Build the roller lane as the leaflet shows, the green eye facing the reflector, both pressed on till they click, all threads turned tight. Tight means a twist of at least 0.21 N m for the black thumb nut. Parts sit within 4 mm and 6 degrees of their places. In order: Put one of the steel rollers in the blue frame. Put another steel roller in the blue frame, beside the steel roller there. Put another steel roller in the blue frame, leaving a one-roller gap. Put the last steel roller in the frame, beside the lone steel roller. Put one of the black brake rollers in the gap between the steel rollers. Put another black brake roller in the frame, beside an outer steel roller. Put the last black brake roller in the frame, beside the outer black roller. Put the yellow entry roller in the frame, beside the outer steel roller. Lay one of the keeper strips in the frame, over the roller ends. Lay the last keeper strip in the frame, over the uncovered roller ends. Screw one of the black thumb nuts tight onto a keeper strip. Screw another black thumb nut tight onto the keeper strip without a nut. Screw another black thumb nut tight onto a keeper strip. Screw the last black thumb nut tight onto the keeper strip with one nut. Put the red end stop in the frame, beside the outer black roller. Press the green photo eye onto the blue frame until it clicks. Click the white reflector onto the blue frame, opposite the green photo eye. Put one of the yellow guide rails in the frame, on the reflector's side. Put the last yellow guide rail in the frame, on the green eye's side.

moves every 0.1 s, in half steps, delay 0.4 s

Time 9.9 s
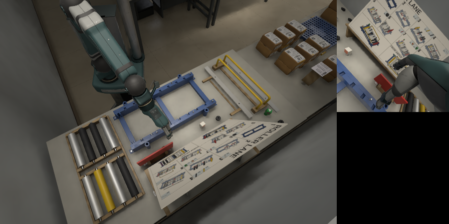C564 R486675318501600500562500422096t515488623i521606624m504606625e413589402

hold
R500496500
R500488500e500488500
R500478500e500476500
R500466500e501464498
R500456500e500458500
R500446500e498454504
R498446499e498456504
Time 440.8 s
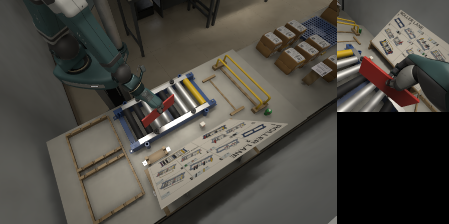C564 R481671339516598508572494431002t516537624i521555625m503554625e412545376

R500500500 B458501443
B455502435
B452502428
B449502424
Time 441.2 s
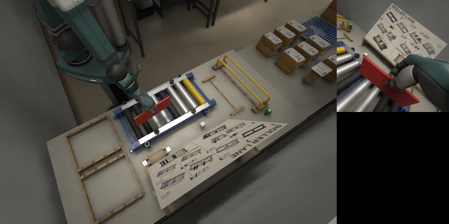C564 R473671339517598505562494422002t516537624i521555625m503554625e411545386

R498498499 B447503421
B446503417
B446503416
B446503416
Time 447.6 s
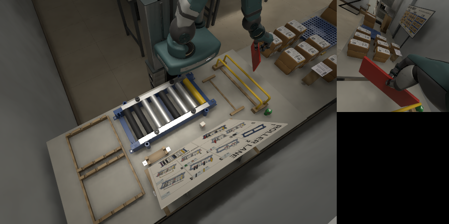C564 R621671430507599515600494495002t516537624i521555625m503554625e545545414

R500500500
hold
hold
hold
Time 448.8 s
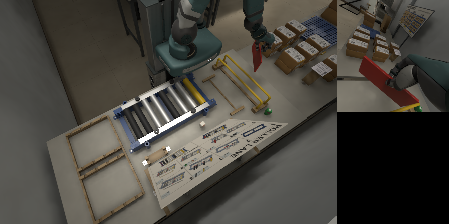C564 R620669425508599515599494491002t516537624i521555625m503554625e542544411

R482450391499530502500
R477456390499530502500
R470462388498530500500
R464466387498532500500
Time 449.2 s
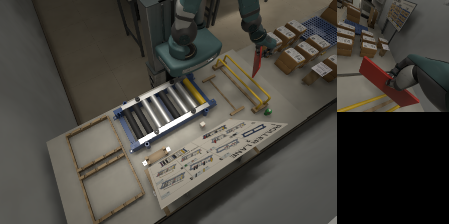C564 R614660406511598514596493473002t516537624i521555625m503554625e527540407

R458470387498532500500
R452474388499532502500
R446480390499532502500
R441482393498534500500
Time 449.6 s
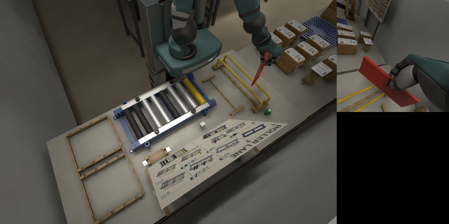C564 R607651382513599511586494450002t516537624i521555625m503554625e516539408

R433486395498534500500
R428488398499534502500
R423490404499534502500
R418492407498534500500
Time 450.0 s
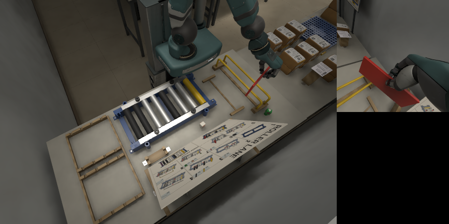C564 R599647363514599507575494434002t516537624i521555625m503554625e511539410

R411494413499534502500
R405496416499534502500
R402496421499536502500
R398498428499536502500
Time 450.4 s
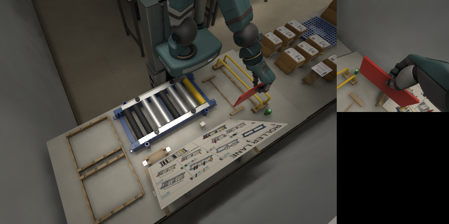C564 R584645345515599504556494418002t516537624i521555625m503554625e509539413

R393500434499536502500
R391502440499534502500
R388504447499534502500
R383504452499534502500
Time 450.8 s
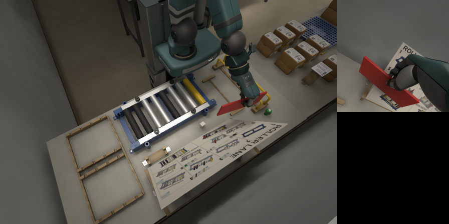C564 R566644329515599500534495406002t516537624i521555625m503554625e510539414

R381506459499536502500
R378508466500536502500
R378512474500534502500
R378512480499534502500
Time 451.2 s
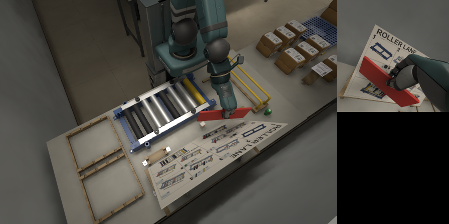C564 R544645318514599496511494401002t516537624i521555625m503554625e511539414

R375514487499534502500
R375516496500534502500
R377520501500534502500
R378524507500534502500
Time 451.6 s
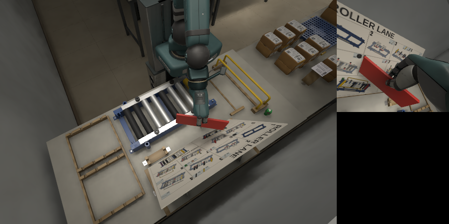C564 R521647313513599493486494401002t516537624i521555625m503554625e513539412

R378528515500532502500
R379532519500532502500
R383538527500532502500
R388542531500530502500
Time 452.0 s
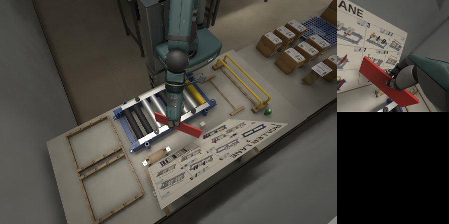C564 R498651312510599490463495407002t516537624i521555625m503554625e513539407

R392548539501528504500
R397554542500528502500
R401560543502528501500
R405562540502526501500
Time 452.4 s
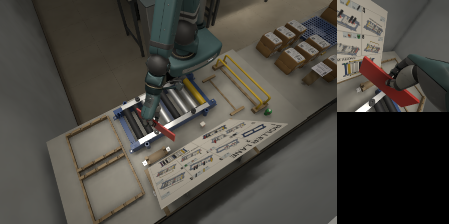C564 R475658317508599488443495418002t516537624i521555625m503554625e508540398

R401560532500524502500
R397554523500524502500
R404552519500520502500
R422548517500516502500
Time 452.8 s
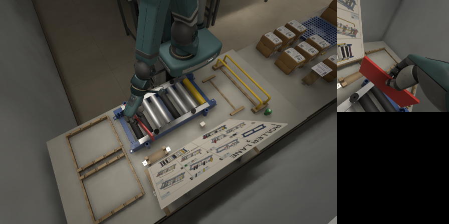C564 R456670324505599488429495430002t516537624i521555625m503554625e497543388

R452540514500510502500
R478530510
R493516504
hold
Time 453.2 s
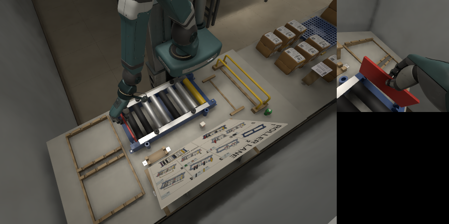C564 R438681328503599488419495441002t516537624i521555625m503554625e483550379

hold
hold
R499510502502498500500
R497522503506498499500
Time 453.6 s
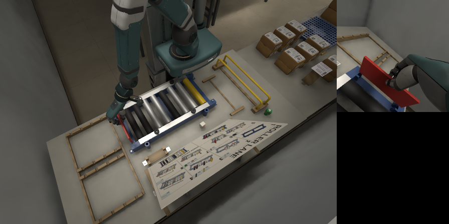C564 R435685329502599488418495442002t516537624i521555625m503554625e479553377

R496526501504498499500
R498522500
R502520500
R502520500
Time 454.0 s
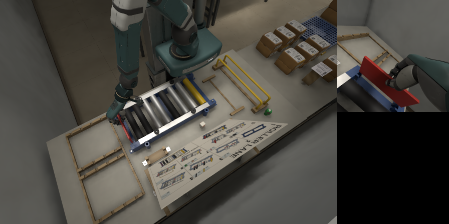C564 R435687329502599490419496442002t516537624i521555625m503554625e477554375

R500518500
R500514500
R500508500
hold
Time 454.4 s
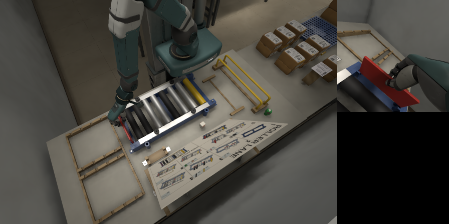C564 R434692329503599490419496441002t516537624i521555625m503554625e474557373

hold
hold
R499510502
R499520504
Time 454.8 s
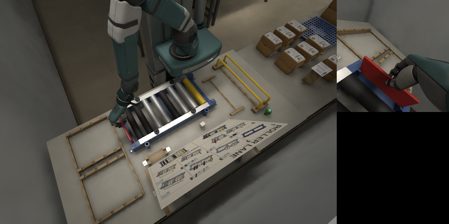C564 R434694329503599490419496441002t516537624i521555625m503554625e473559371

R499526504
R499524504
R499518504
R499514502
R498506500500500500500
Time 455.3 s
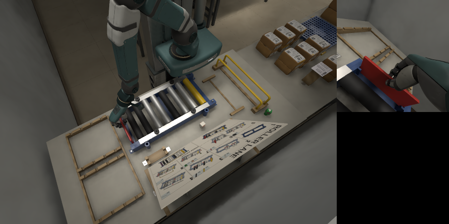C564 R434698329502600490419496441002t516537624i521555625m503554625e470561369

hold
hold
hold
Rt501510497i500494498m500496498
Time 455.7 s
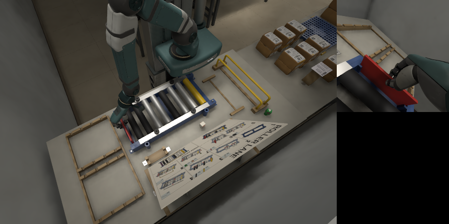C564 R434700330502600490419496442002t516537624i521555625m503554625e469564368

Rt499500500i500499500m500499500
Rt500498500i500502500m500502500
Rt500496500i500504500m500504500
Rt500491500i500511500m500513500
R500502500t500489499i500512500m500513500
Rt499493499i500508500m501509500
R500500500t499498500
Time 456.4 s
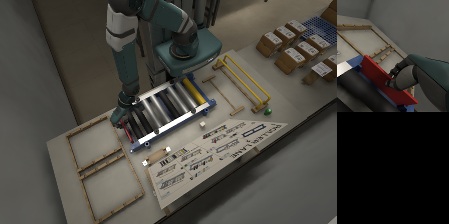C564 R434701330502600491419496442008t516534625i521557625m503556625e469564368

hold
hold
hold
hold
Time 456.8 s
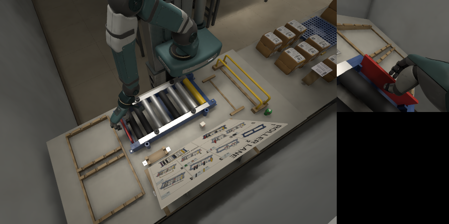C564 R434701330502600491419496442028t515525624i521568625m504568625e468564368

R500472500t500494500i500506500m500506500
R506444501
R532426505500494500500
R563424505502488500500
R590428497502480501500
R605434483502474501500
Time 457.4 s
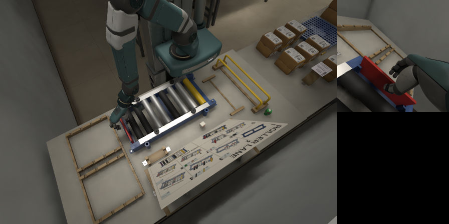C564 R434695330502600491419496442036t515521625i521573625m504573625e472559371

R610440461502466500500
R611444440502462500500
R618452434502460500500
R625460439502458500500
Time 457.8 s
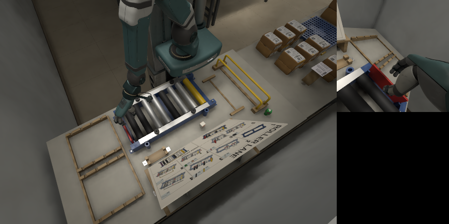C564 R450680330502600492427496431040t515520624i521574625m504574625e489547380

R634468449502456500500
R639474456500456500500
R642480465500458500500
R644486475502458500500
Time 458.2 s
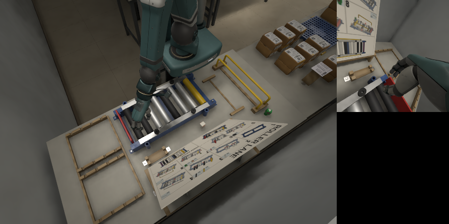C564 R473670318503600495449497414040t515520624i521574625m504574625e502542387

R649490484502456500500
R649492494500456500500
R650494507500456500500
R648498517500456500500
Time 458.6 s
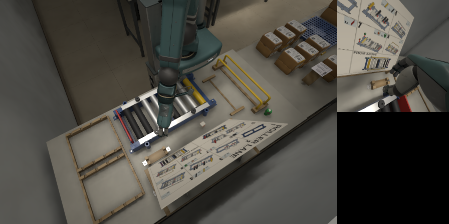C564 R500666312503600497477498403040t515520624i521574625m504574625e510541391

R647502528500456500500
R645504537500456500500
R641508548500456500500
R639512556502458500500
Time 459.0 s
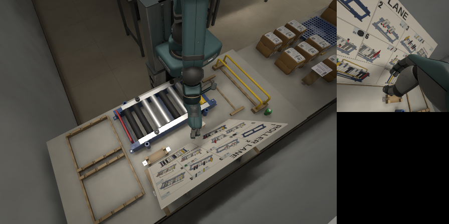C564 R528664313503600498508498400040t515520624i521574625m504574625e515540392

R634516566502458500500
R629520573500456500500
R621528584500456500500
R615534591500456500500
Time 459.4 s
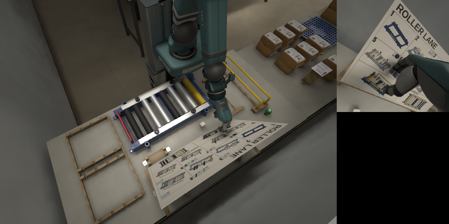C564 R555666321502600499538499408040t515520624i521574625m504574625e520541392

R607542593500458500500
R604550590500460500500
R613556565500464500500
R625558539500470500500
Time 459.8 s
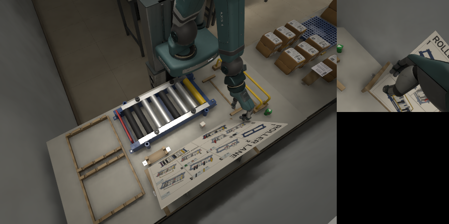C564 R579671337501600499564499423040t515520624i521574625m504574625e528542390

R632560525500474500500
R631562521500476500500
R627566521498478500500
R620568520498480500500
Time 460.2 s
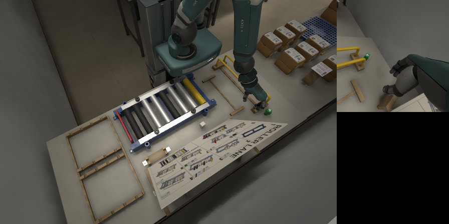C564 R600681349500600499582500442040t515520624i521574625m504574625e545549385

R601566517500484498500
R576558514500490498500
R544546510500494498500
R519534503
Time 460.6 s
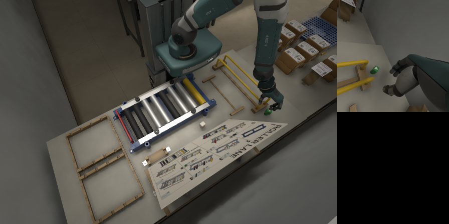C564 R626694352498600498590501456040t515520624i521574625m504574625e565562381

R505518503
R500506502
hold
hold
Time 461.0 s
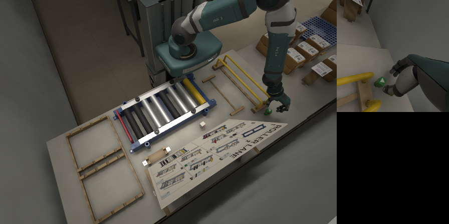C564 R636704354498600498592500461040t515520624i521574625m504574625e574572380

R504518499502502500500
R508536500
R506544501502502500500
R502542500
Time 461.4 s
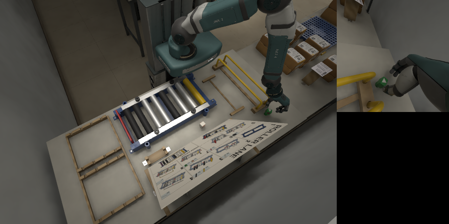C564 R636705354499600498592500461040t515520624i521574625m504574625e575573379

R500534500
R500524500
R500512500
hold
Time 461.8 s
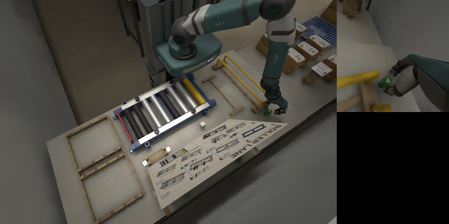C564 R637713354499600499591500459040t515520624i521574625m504574625e579579378

hold
Rt500507500i500496500m500495500
hold
Rt500506500i500496500m500495500
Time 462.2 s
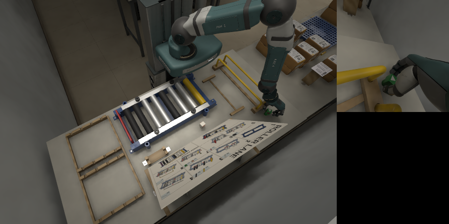C564 R637716354499600499591500459039t515520624i521574625m504574625e580582377

Rt500505500i500496500m500495500
Rt500505500m500495500
Rt500505500i500496500m500495500
Rt500499500m500501500
Rt500502499i500501500m500499499
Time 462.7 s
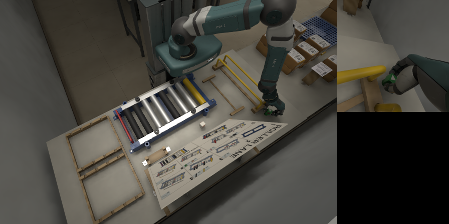C564 R637716354499600499591500459027t515527625i521569625m504568625e580582377

Rt500507498i500499500m500497499
Rt501511497i500496499m500496499
Rt501512497i500493498m500495499
Rt501510497
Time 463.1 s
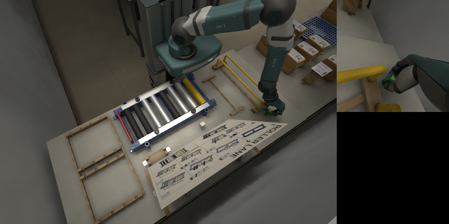C564 R637716354499600499591500459024t515527625i521567625m504567625e580582377

hold
Ri500495499
hold
Rt501510498
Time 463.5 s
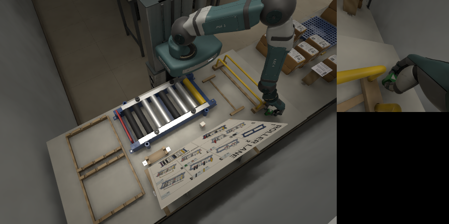C564 R637716354499600499591500459022t516530624i521567625m504566626e580582377

hold
hold
hold
hold
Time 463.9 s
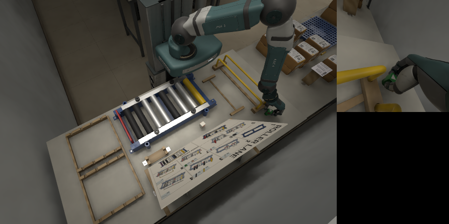C564 R637716354499600499591500459022t516530624i521567625m504566626e580582377

Rt500510497
hold
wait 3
R500486500
R500468498
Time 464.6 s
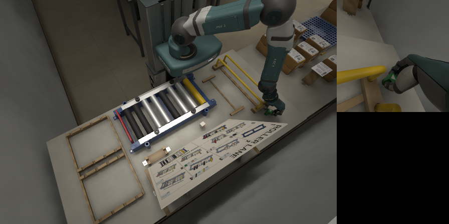C564 R637716354499600499591500459022t516530624i521567625m504566626e580582377

R504444491
R512430481500502500500
R524430457500506500500
R538440435500508500500
R541450430500508500500
